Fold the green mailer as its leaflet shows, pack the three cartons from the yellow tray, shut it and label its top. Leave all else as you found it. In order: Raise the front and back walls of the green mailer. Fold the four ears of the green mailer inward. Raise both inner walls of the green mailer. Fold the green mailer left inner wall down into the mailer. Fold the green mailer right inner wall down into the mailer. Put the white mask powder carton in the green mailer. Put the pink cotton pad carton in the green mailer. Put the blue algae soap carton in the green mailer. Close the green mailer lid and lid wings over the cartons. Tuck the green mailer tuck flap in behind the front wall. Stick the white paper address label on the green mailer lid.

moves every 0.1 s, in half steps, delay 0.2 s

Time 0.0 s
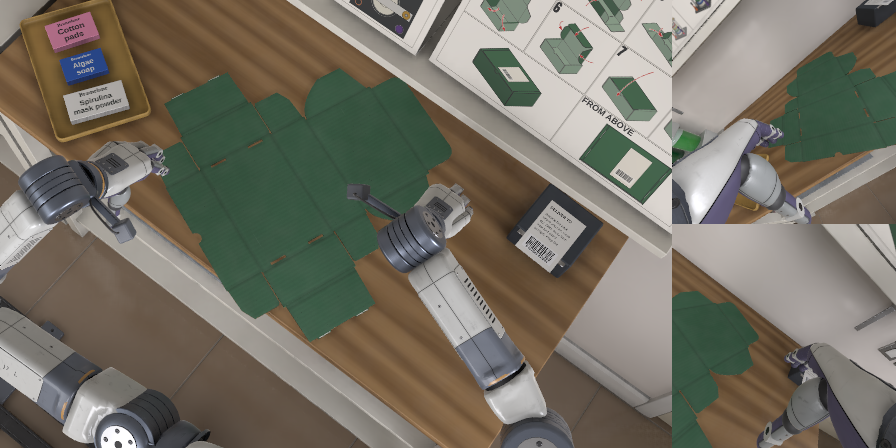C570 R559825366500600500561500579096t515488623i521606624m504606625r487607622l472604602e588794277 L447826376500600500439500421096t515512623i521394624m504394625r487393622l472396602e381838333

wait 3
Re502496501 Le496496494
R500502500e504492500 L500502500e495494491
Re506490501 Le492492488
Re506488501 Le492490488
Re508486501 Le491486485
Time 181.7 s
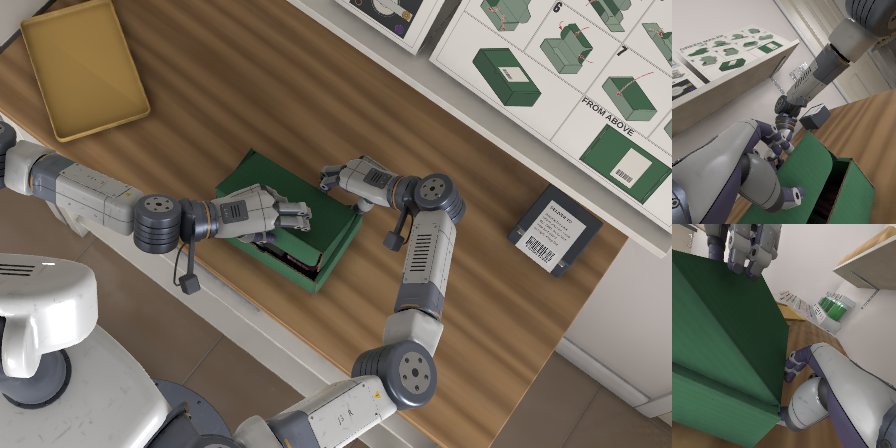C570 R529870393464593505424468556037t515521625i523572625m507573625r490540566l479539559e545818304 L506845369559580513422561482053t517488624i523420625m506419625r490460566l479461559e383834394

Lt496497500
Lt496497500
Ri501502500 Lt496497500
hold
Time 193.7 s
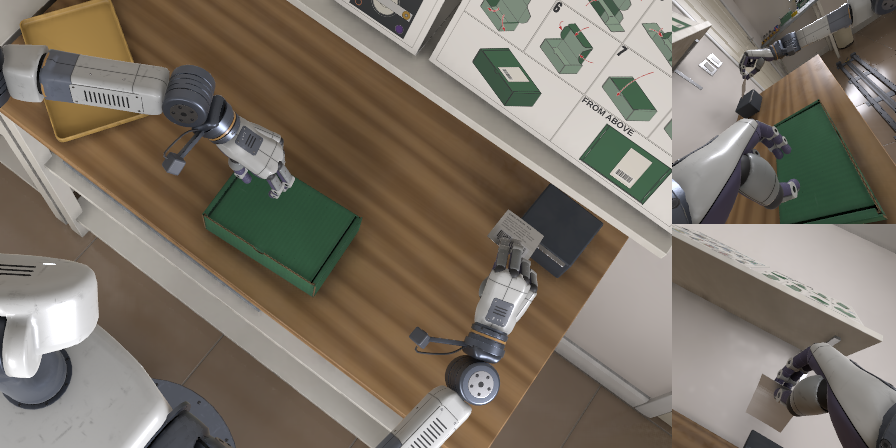C570 R590837359530534589517406530000t515543624i523555625m506553625r490543556l478542551e517854251 L495846390509599496408510539036t515479624i523428625m506427626r490460566l479461560e388800413

R390502472507498503500e403522463
R390504472509498504500e398516467
R390502472509498504500
R390504472509498504500
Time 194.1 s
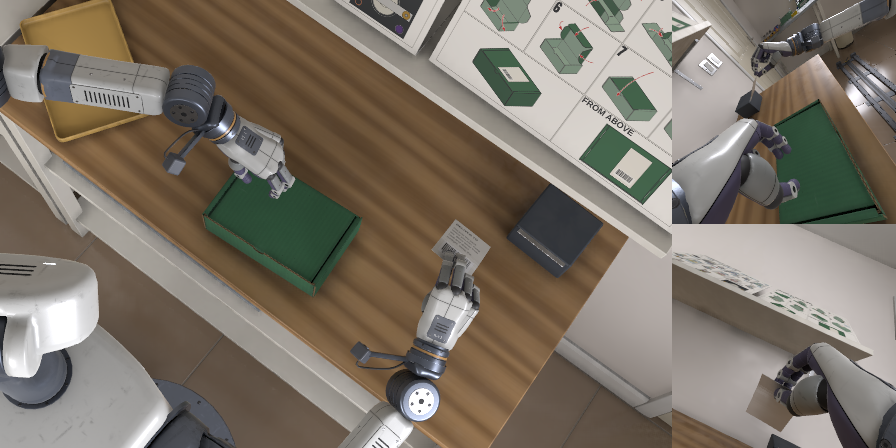C570 R567838353530529591519405524000t515543624i523555625m506553625r490543556l478542551e497858243 L495846390509599496408510539036t515479624i523428625m506427626r490460566l479461560e388800413

R389504469507498503500
R396504473507498503500e388488480
R435500484
hold
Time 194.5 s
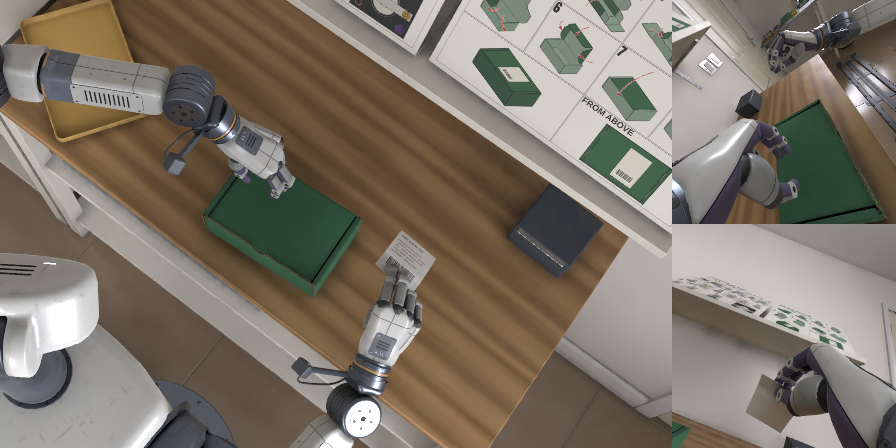C570 R544838347528525592522404519000t515543624i523555625m506553625r490543556l478542551e472858238 L494846390509599496408510539036t515479624i523428625m506427626r490460566l479461560e388800413

hold
R504504502
hold
Rt500509497i499494498m499495498r500501500 B500508500
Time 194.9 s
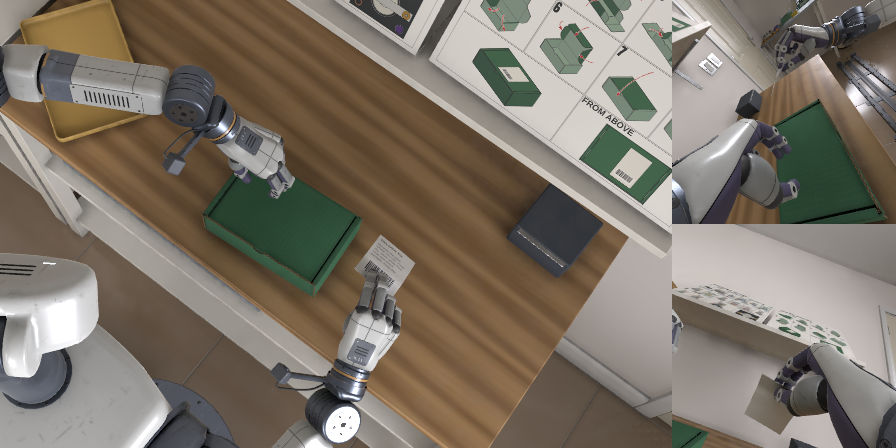C570 R541838346528525593522404519000t515543624i523555625m506553625r490543556l478542551e470857237 L495846390509600496408510539036t515479624i523428625m506427626r490460566l479461560e388800413

B500521499
B500536499
B500548500
B500556500
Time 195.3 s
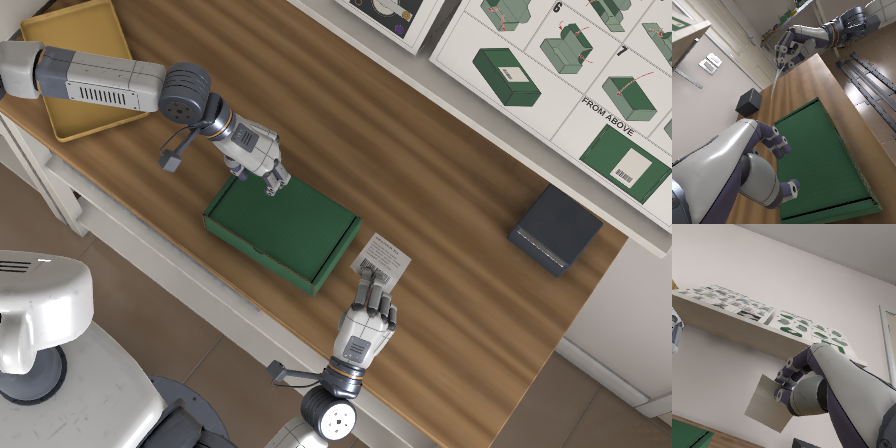C570 R536839350528524593522404518000t515542624i523554625m506553626r490543556l478542551e464857242 L490846394509600496408509539036t515479624i523428625m506427626r490460566l479461560e382800418

B500561499
B500562499
B500558499
B500550500
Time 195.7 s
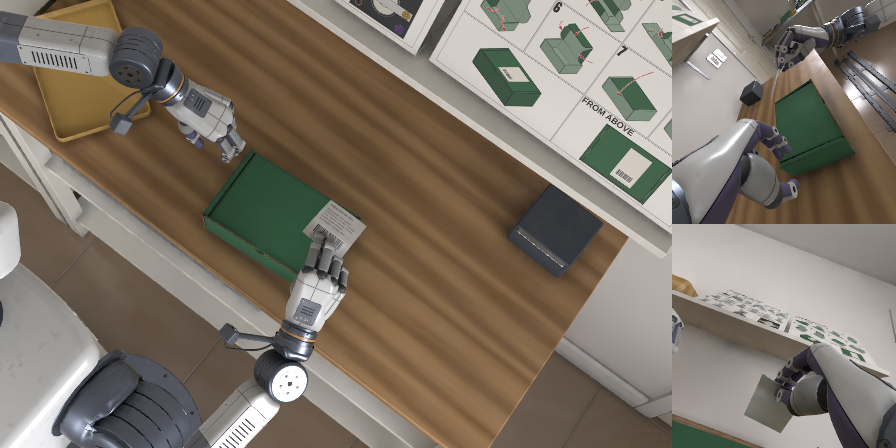C570 R515838366528525593522404519000t515542624i523554625m506553626r490543556l478542551e444857257 L469846410509599496409510539036t515479624i523428625m506427626r490460566l479461560e362800433

R501500498 B500539500
B500525500
B500510500
hold
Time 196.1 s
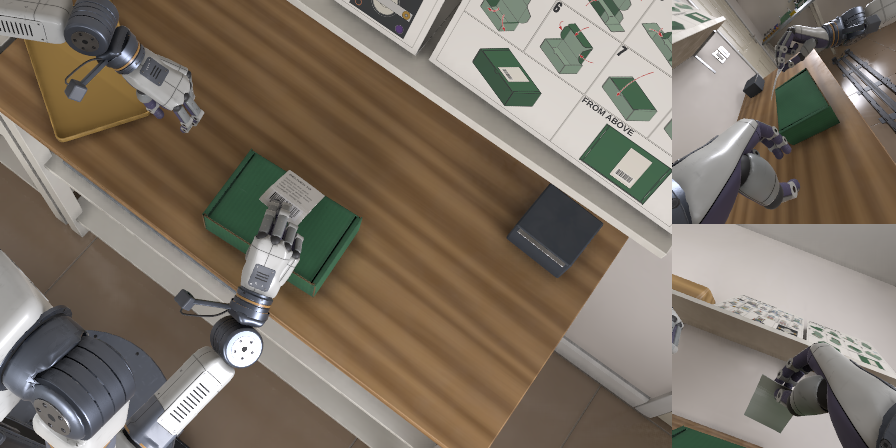C570 R500838377528525593522404519000t515542624i523554625m506553626r490543556l478542551e429857267 L454846421509599495409511539036t515479624i523428625m506427626r490460566l479461560e348800443

hold
hold
hold
hold
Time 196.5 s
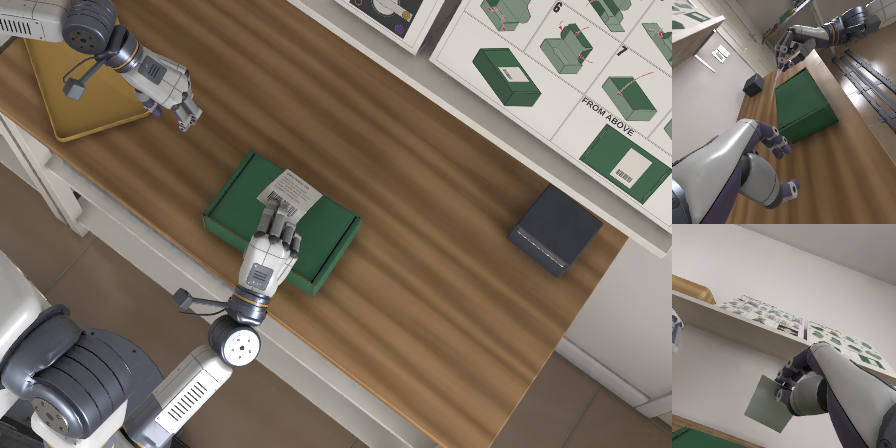C570 R502838375528524593522404519000t515542624i523554625m506553626r490543556l478542551e430857267 L456846420509600496409510539036t515479624i523428625m506427626r490460566l479461560e348800443

hold
hold
hold
hold
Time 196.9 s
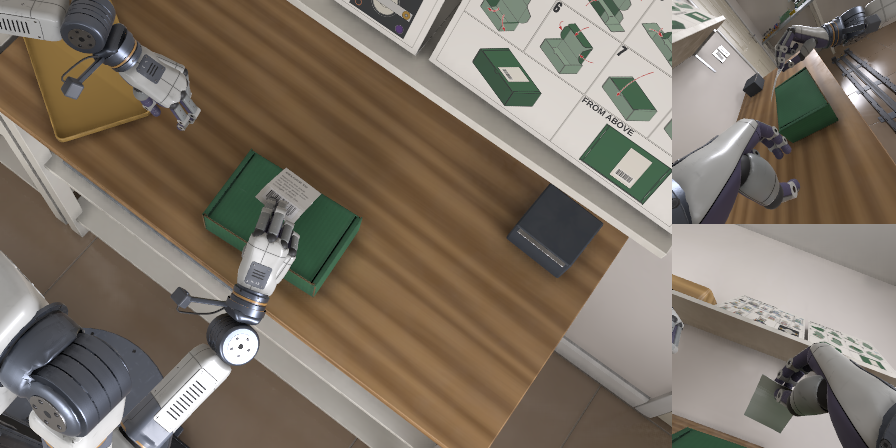C570 R501838376528525593522404519000t515542624i523554625m506553626r490543556l478542551e429857267 L455846420509600496409510539036t515479624i523428625m506427626r490460566l479461560e348800444

hold
R499524502490498502500 L528502482502502501500
R498546499480496506500 L558502460501504503500
R498552495472496509500 L576502449502506505500
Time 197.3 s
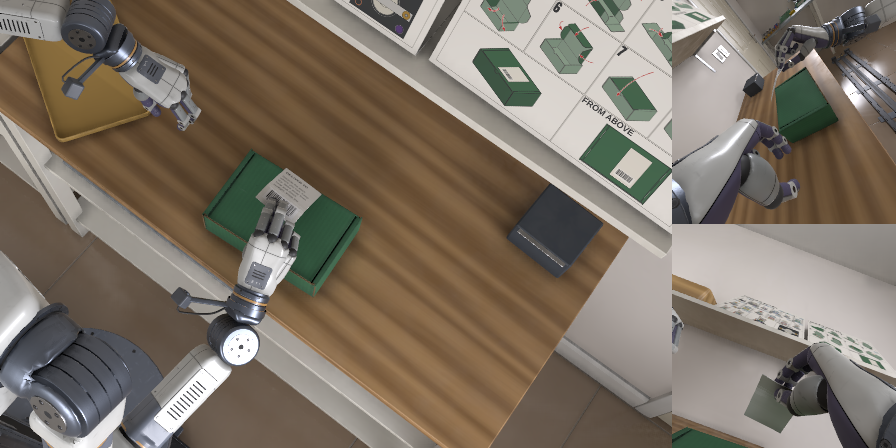C570 R501840376528527592522405521000t515542624i523554625m506553626r490543556l478542551e430857266 L456846419509600496409510540036t515479624i523428625m506427626r490460566l479461560e350800444

R496542489468498512500 L575502451
R493534490467500514500 L570504453503504503500
R493532492466500513500 L568504452501506503500e584496483
R496532498466500511500 L570502453501506503500
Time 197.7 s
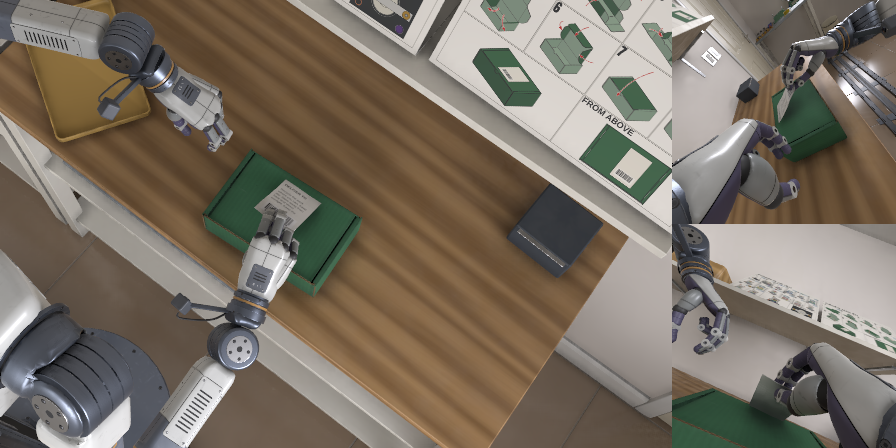C570 R500850374523548585529414541000t515542624i523554625m506553626r490543556l478542551e444851252 L472846409506600497410506543036t515479624i523428625m506427626r490460566l479461560e368802442

R502530501471502511500e630440464 L572502453504504502500
R504520502481502507500t500508497i499494497m500494497e578464487 L572504452504504502500
Re530486496 L571504451503506503500
L568502452
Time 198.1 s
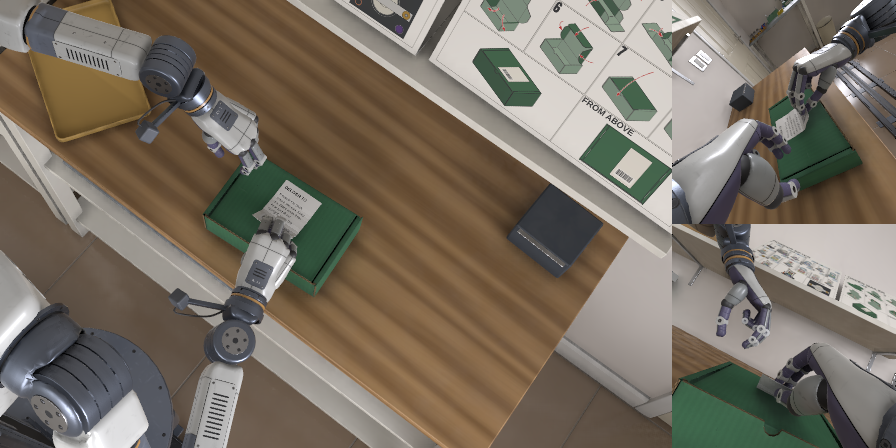C570 R500856374520565573535426557000t515542624i523554625m506553626r490543556l478542551e468840244 L486847399503600498412504546036t515479624i523428625m506427626r490460566l479461560e386800436

L570500453501504503500
L570502453501506503500
L567508454503506503500e571482449
L539528467e543484469
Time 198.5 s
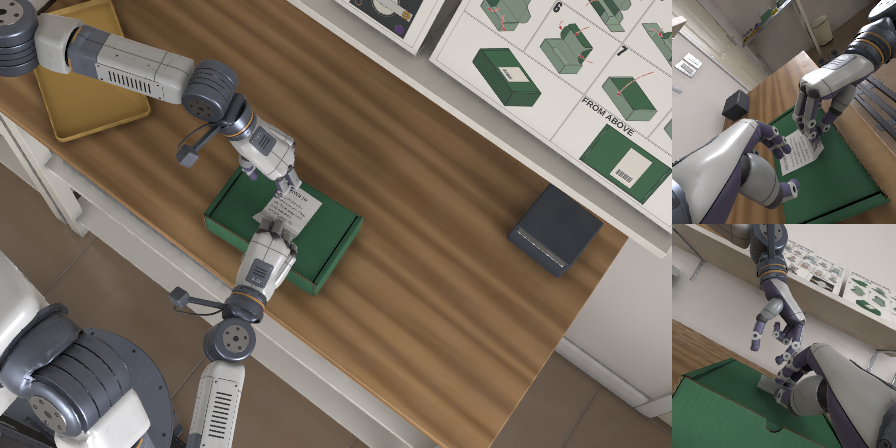C570 R499856374520566573535426557000t514542624i523554624m506553626r490543556l478542551e469840243 L501848389500600499413501550036t515479624i523428625m506427626r490460566l479461560e403800427

L512548483e513504486
L494556495e494526495
L493550497e494526495
L497542497
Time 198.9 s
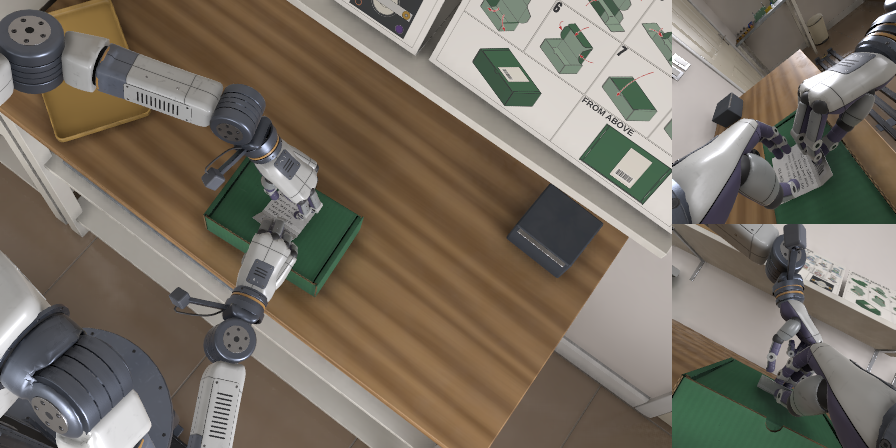C570 R499856374520565573535426557000t514542624i523554624m506553626r490543556l478542551e469840243 L506856384499600500414499551036t515479624i523428625m506427626r490460566l479461560e408800422

L501532498
L498530499
Rt502511497i499496499m500497499
hold
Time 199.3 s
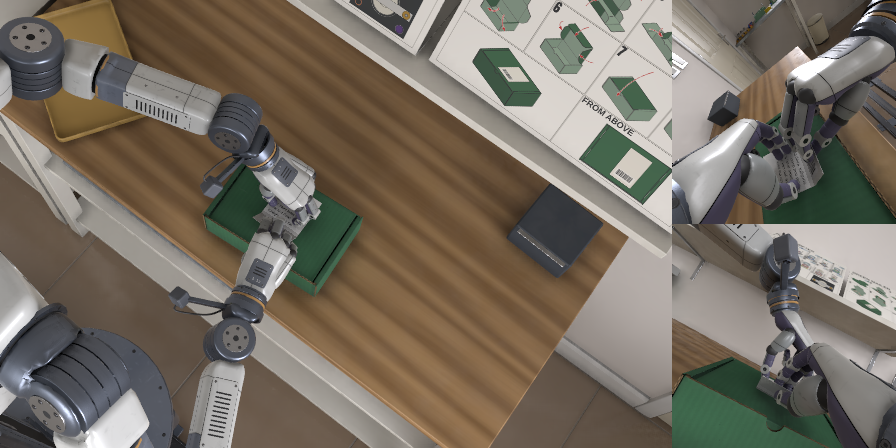C570 R499857374520566573535426557000t513540624i523553624m506552625r490543556l478542551e469840244 L506859384500600500414500551036t514480624i523428625m506429625r490460566l479461560e408802421

Li501499501m501497501
Rt502509497i500497498 Lt501498501m501496502
Rt500503499i500499499m500499499 Li501498501
Rt500499500i500501500m500501500 Lm501495502
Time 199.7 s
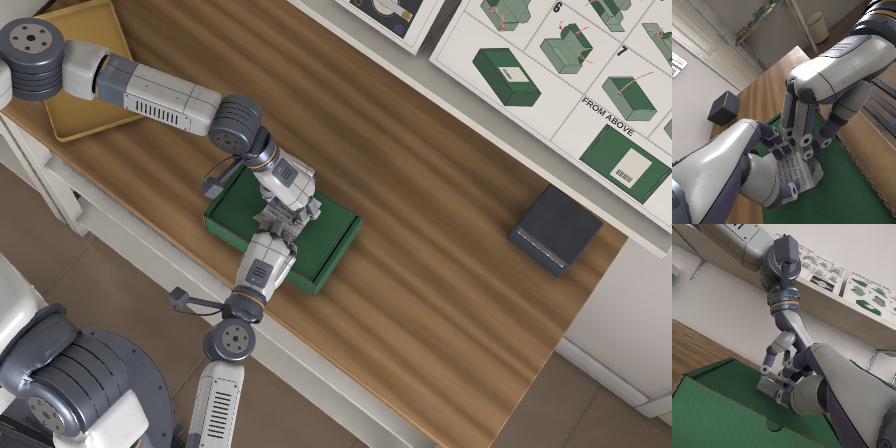C570 R499857374520566573535426557000t514541625i523553624m506552626r490543556l478542551e469840244 L506859384500600500414500551036t514480624i523429625m506429625r490460566l479461560e408802421

Rt500497500i500503501m500503500
Rt500495500i500506501m500505500 L497530501t501498500m500495501
Rt502490499i500509501m500510500r500498503l500498504 Li501498500
Rt503491499i500506501r500499503l500499503
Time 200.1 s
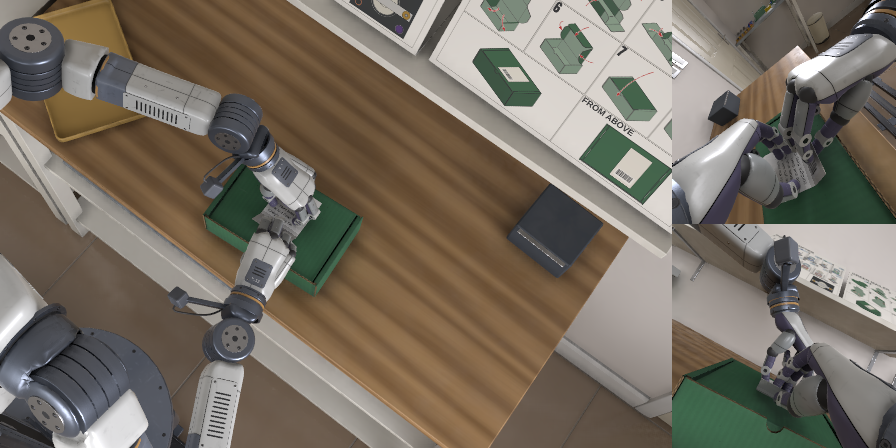C570 R499856374520565573535426557004t513536625i523556625m506555625r490543556l478542551e469840244 L506859384500600500414500551036t515479625i524428626m507429625r490460566l479461560e408802421

Rt503493498r500498506l501498506 Li501498500
Rt503497499i501501500r500499504l501500503 Lt501498501m500495502
Rt503499499l500500503
Rt503500500r500500502l500500502
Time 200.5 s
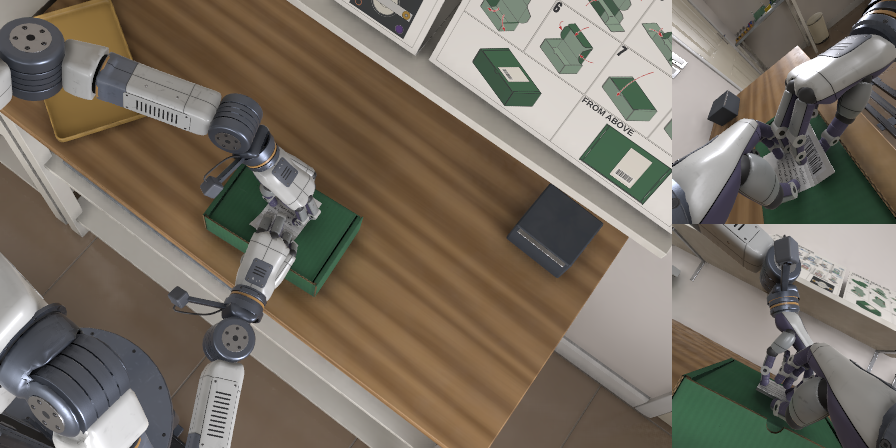C570 R499856374520565573535426557021t514527624i523562626m506563626r490541562l478540556e469840244 L506859384500600500414500551036t515479624i524428625m506428625r490460566l479461560e408802421

Rt503501500i500501500r500500502 L497530501t502498500
R501498498t503502500r500500502 Li500499500
R503498499t503503500r500500502l501500501 L497530501498500499500
R501496498 Li499499500
R497498492502500501500t502503501
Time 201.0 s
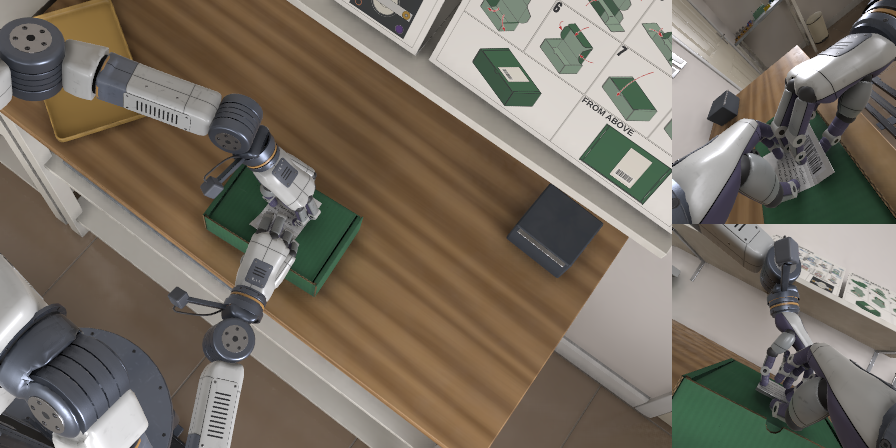C570 R499856374520565573535426557021t515528624i524563625m506563626r490541564l478540558e469840244 L505859384500600501414500551037t515479625i524427625m506428625r490460566l479461560e408802421

R491498485507500499500r500499501l500499501 Li499500500m500495502
R485498476510500498500t502503500 Li500501500
R481494469512498497500
R479492464516498494500 Lm500495503
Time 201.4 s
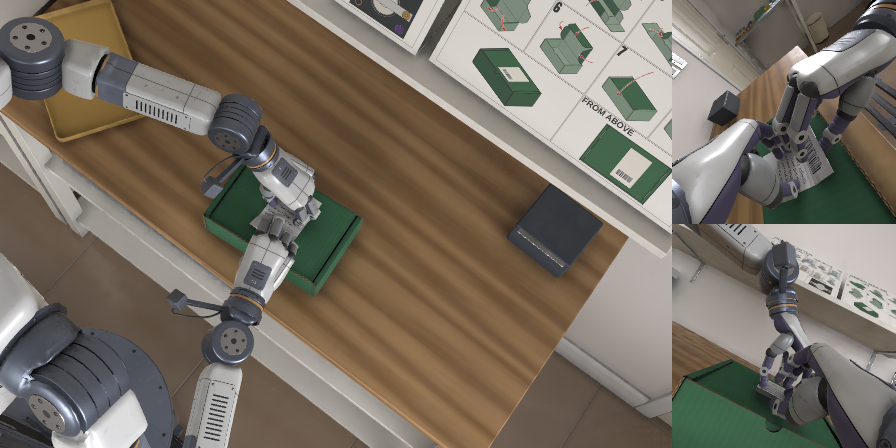C570 R498856372521563575534424555019t515529625i524563625m506563626r490540566l479539559e460842242 L506859384500600500414500551037t515479624i523426625m506428625r490460566l479461560e408802421

R484498467516500494500t499500500
R493502481511500496500 Lt499498500
hold
Lm500496502
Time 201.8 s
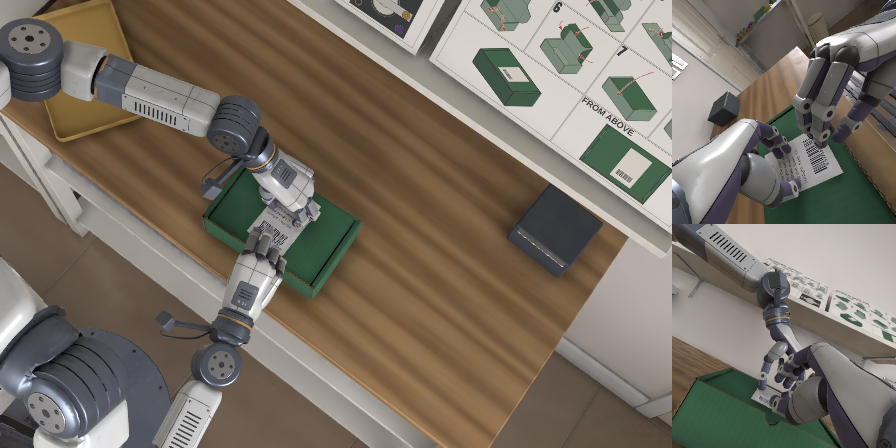C570 R493854365522554581531417547017t516531624i524563625m506563626r490540566l478539560e436846245 L505859383501600500414501551037t517479624i524427625m506427625r490460566l479461560e408802421

hold
Lt498498500m500496502
Lt498498500
R505504504
